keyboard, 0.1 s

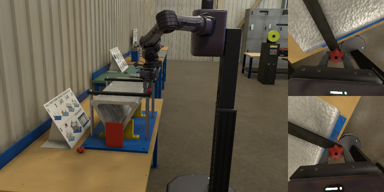R 77 396 1976, 0 100 0, 92 0 39, 42. L 29 397 1578, -1 100 0, 60 0 80, 42. Base. Camera 715, 0 27 96, 100 -2 0

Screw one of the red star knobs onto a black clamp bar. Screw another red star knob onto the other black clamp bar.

R> f1 x10 L> x10
